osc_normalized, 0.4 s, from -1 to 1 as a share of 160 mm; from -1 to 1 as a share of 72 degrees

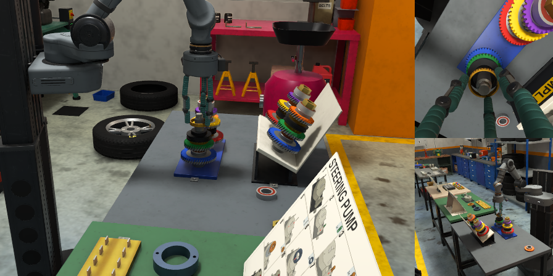R 443 -174 130, 0 0 -100, 45 89 0, 56. Base. Camera 216 -1430 583, 18 91 -38, 98 -19 2

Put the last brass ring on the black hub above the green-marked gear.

[0.004, 0.000, -0.175, 0.000, 0.003, 0.001, -0.08, 0.000, 0.000, 0.000]
